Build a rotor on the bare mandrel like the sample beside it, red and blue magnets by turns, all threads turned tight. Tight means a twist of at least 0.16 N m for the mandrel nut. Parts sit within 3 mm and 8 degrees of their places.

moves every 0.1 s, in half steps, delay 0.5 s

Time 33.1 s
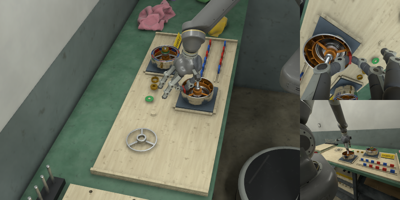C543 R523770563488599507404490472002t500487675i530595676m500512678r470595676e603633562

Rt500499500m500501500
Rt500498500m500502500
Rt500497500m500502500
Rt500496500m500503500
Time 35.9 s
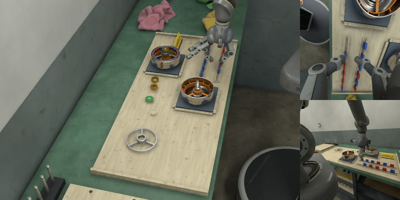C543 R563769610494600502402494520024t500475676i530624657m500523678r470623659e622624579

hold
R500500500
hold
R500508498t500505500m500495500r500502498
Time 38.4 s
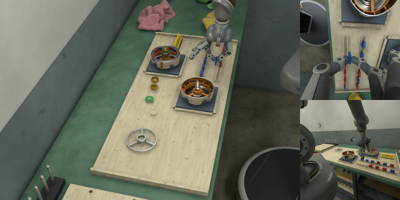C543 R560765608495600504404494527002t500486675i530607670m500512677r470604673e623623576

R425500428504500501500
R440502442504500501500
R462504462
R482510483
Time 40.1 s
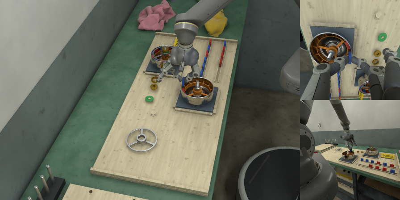C543 R523765572496599512404493525002t500486675i530599675m500512677r470602674e602634559

R500504498
hold
hold
Rt500516492m500474486r500505497
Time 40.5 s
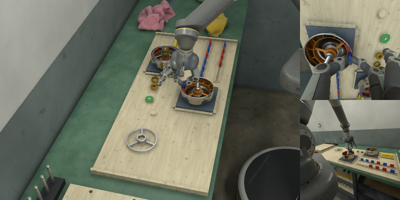C543 R523770571496599513403493525002t500486675i530599675m500512677r470602674e600636558

R500502500t500506498m500490497r500502499
Rt500499500m500501500r500501500
Rt500498500m500502500
Rt500497500m500503500
Rt500496500m500503500r500498501
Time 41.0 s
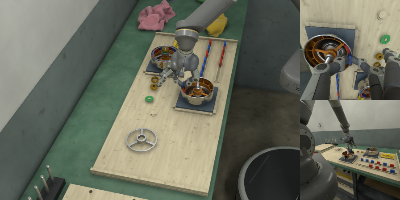C543 R522770571496599513403493525002t500486675i530599675m500512677r470602674e599636558

Rt500492500i500512492m500508500r500511493
Ri500515491r500514491
Ri500516490m500505500
Ri500514490r500507495
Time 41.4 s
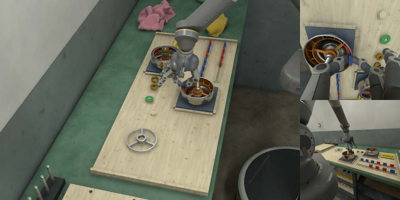C543 R522771571496599513403493525007t500484675i530599675m500514678r470602674e599636558

R502498500t500498501i500507494r500505496
R502486500t500498501i500505496r500505496
R501474502t500497501i500505496r500507494
R507476514500498502500t500499500r500507494
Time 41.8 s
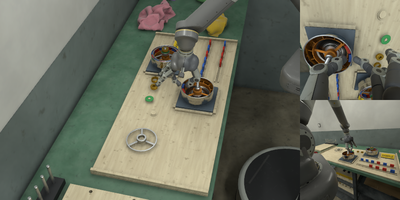C543 R522771571496599513403493525019t500478675i530608669m500521678r470611669e599636558

R515486533i500504496
R527494565496500499500r500503497
R541498593
R549500609496502501500
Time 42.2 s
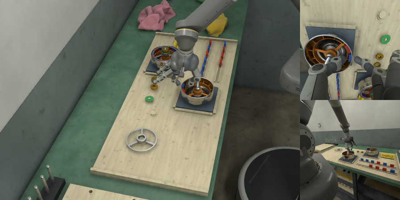C543 R522770571496599513403493525023t500476676i530619662m500522678r470617663e600636558

R550498614494502500500r500503497
R551498616494500500500
R551500618496500501500
R551500616496502499500
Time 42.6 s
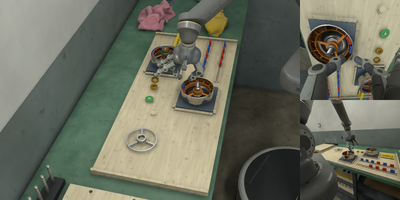C543 R526766578496599512403493524024t500475676i530623658m500522678r470624658e604633562

R551500616496502499500
R551506618496500501500
R550516614496500501500
R542536595
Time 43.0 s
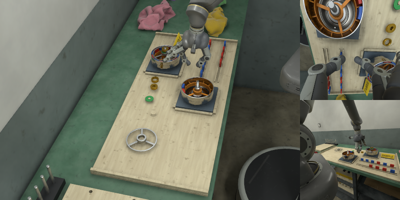C543 R537766603495600507403493525024t500475676i530624657m500522678r470622660e609630574

R530552569498502500500
R517546539
R508530517500500500500
R503512503
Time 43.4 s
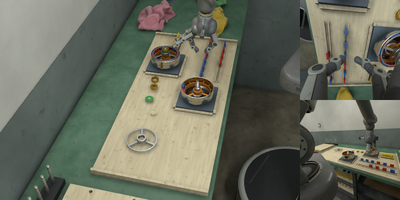C543 R548766629495600504403494525024t500475676i530624657m500522678r470622659e613630587

hold
hold
hold
R499514498t500505500m500496500r500503497
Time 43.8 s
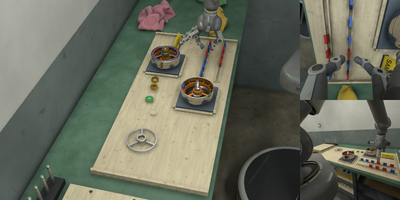C543 R556776645495600501404495526024t500475676i530624657m500522678r470622659e611636599

R499528496
R499528498t500505500m500496500
R500518498t500505500m500495500r500503497
R500508500t500505500
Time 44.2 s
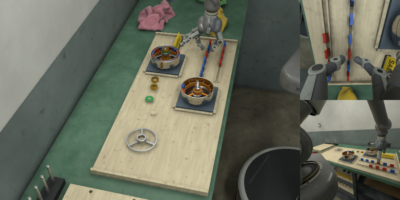C543 R556777645495600501404495526024t500475676i530624657m500522678r470622659e611636600

Rt500505500m500495500
Rt500505500m500495500
Rt500505500m500495500
R502500499t500504498m500494497
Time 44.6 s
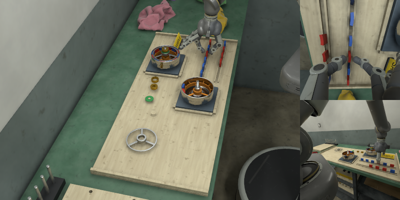C543 R556782645495600501404495526016t500479676i530624657m500519678r470621660e609638601

R502498499t500512494i500495505m500480490r500501499
R500482500t500520489i500493506m500468482r500497503
R499462498t500522488i500493506m500466480r500493505
R492434483502504500500t500522489i500492506m500466481r500492506
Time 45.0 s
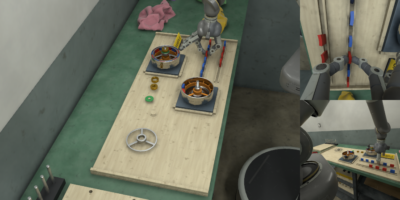C543 R556783645495600502404495526007t500484676i530624657m500514678r470621661e608639601

R485416463502510500500i500492506r500492506
R471424429502516499500i500492506r500492505
R457446401503522497500i500492505r500494504
R448474386505526497500i500492505e487488422
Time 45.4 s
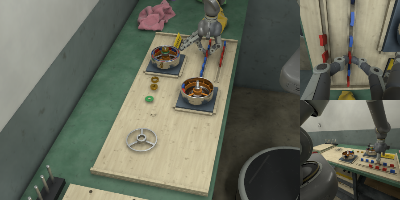C543 R556781645495600501404495526003t500486675i530621660m500512677r470619662e609638601

R447494382505528497500i500494504r500496502
R448500378505528497500i500494503r500497502
R446500379503528497500
R446500379503526497500i500498501r500497501
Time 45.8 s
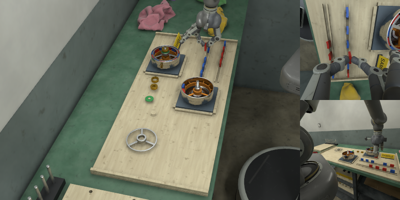C543 R552765636494600503406494533002t500487675i530612668m500512677r470609669e615630590

R449502384503526497500i500496502r500499500
R457502399503524497500
R465500419502518499500i500497501r500497501
R479506451500512498500
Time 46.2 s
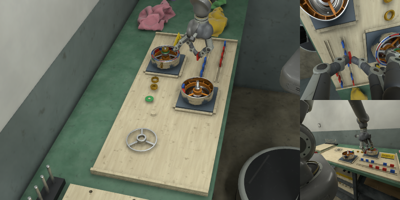C543 R541762610498600508415494552002t500487675i530603673m500512677r470604672e611629574

R491512479i500498501r500495502
R497510495i500497501r500495502
R500502500500500502500
hold
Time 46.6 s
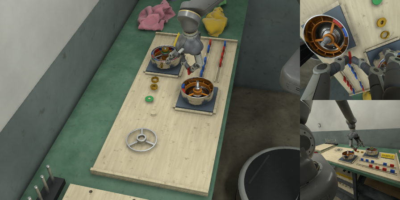C543 R530762586502599511426494568002t500487675i530598675m500512677r470602673e604633561

hold
hold
R502504500501502502500
R502510499505504505500
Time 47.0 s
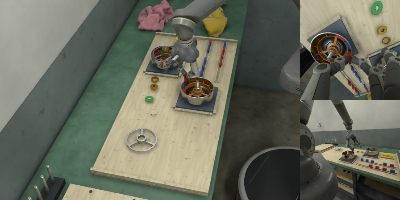C543 R526764579504599511430495571002t500487675i530596676m500512677r470597675e601635558

R502522500
R502530500501502502500
R498524500
R497512497
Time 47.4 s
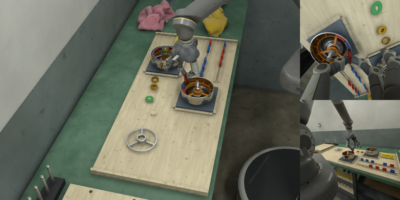C543 R526764579503599511430494571002t500487675i530594677m500512677r470595676e601635558

R497506497
R499504498
R500502500
hold
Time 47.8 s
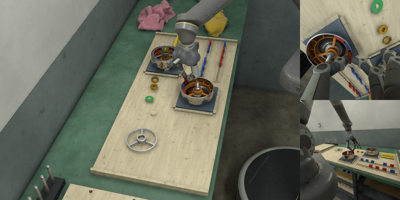C543 R527769579501599514432491573002t500487675i530594677m500512677r470595676e600636557

hold
Rt500511495m500482492
Rt500501500m500499500
Rt500498500m500501500
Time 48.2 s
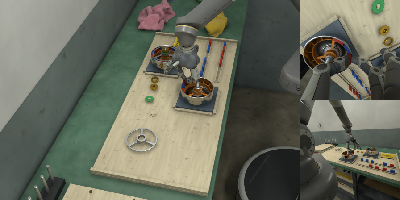C543 R526771578501599514432491573002t500487675i530594677m500512677r470595676e599637556

Rt500497500m500502500
Rt500497499m500503499
Rt500493500i500509496m500507500r500509496
R500500500t500493500i500517491m500507500r500517491
Rt500494501i500520488r500517490
Rt500496501i500516489r500516489
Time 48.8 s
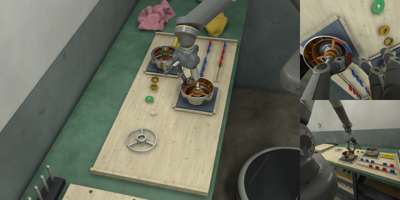C543 R526771578501599514432490573006t500485675i530594677m500514678r470595676e599637556

Rt500496501i500514490r500514489
R502492499t500496501i500510493r500511492
R502478499t500496501i500506495r500507495
R504472509500496500500i500502498
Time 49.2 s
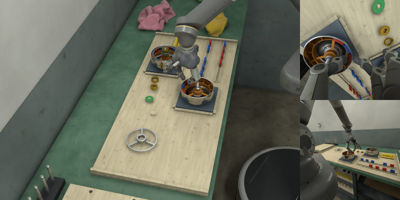C543 R526771578501599514432490573017t500480675i530602673m500520678r470603672e599637556

R510480527500494500500t500499500i500503497
R521492555498490500500t500501500
R534498585496482501500
R545498608496478501500
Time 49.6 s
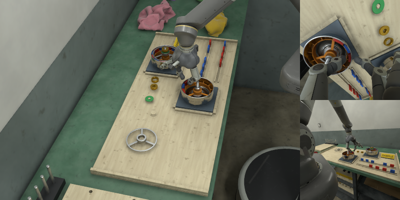C543 R526771578501599513432491573022t500477675i530621661m500522678r470619661e599636556

R550498620496478501500
R550500622495476503500
R548500619496476501500
R550498622496478501500
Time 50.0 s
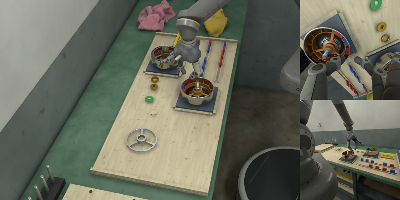C543 R528766584500599513429491570025t500474676i530622660m500522678r470624657e602634560

R550500622496476501500
R550502622496476501500
R550508622496476499500
R544524610498478500500
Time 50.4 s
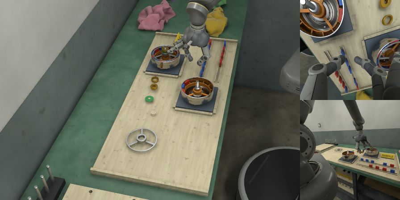C543 R539766609497600509418492556024t500475676i530622659m500522678r470624657e608630574

R538546594498482501500
R527552566498486501500
R514540534
R504522509
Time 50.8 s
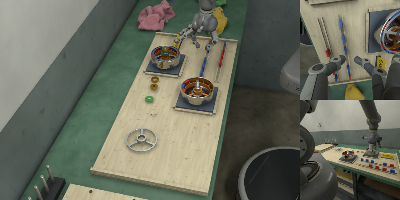C543 R550766636495600505409494540024t500475676i530622659m500522678r470624657e613631589

R500506500
hold
hold
R500500500
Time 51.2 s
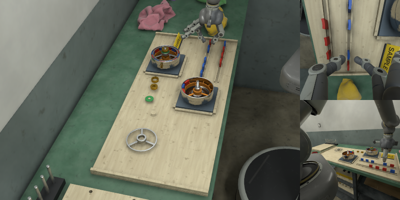C543 R559774657495600501404494527024t500475676i530622659m500522678r470624657e613637605

R500508500t500506500i500503498m500496501
R500522498
R500528498t500506500m500496501
R499522498t500506500m500494500
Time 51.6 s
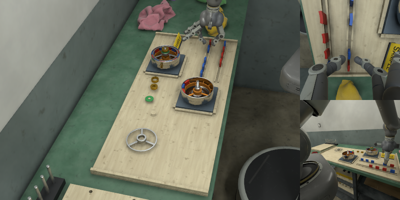C543 R559777658494600501404494526024t500475676i530622659m500522678r470624657e612639607

R500514498t500506500m500494500
Rt500506500m500494500
Rt500506500m500494500
Rt500505498i500499501m500491496
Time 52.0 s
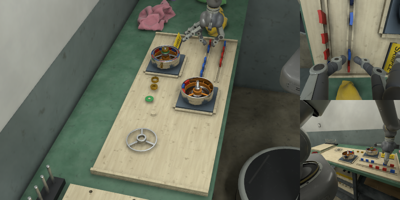C543 R560780658494600501404494527018t500479676i530624658m500520678r470624657e612640607

Rt500513493i500494505m500478488r500497503
Rt500521488i500493506m500466480r500493506
R500490500t500523488i500492506m500464479r500491507
R500476500t500523488i500492506r500490508
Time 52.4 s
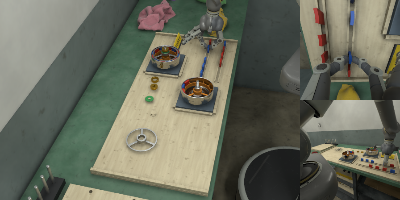C543 R559783658494600501404494527006t500485676i530624657m500514679r470624657e610641608

R498454493500502500500i500492506r500493505
R493428480500508498500i500492505r500497502
R483420452502518499500i500492505r500498501
R472430421502530499500i500492505r500497502
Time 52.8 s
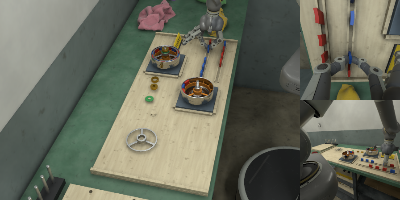C543 R559783658494600501404494527002t500487675i530620661m500512678r470621660e610641608

R466452399503540497500i500492505r500496502
R460478387503546497500i500492504r500496502
R459494383505546497500i500493504r500497502
R459500383503546497500i500494503r500495502e475496426
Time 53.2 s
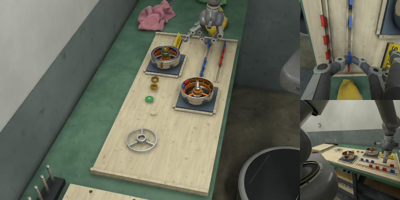C543 R559773656495600502405494529002t500487675i530611668m500512678r470609669e613636603

R459500383503548497500
R459502383503548495500
R459500383501546494500r500495502
R461500385501546496500
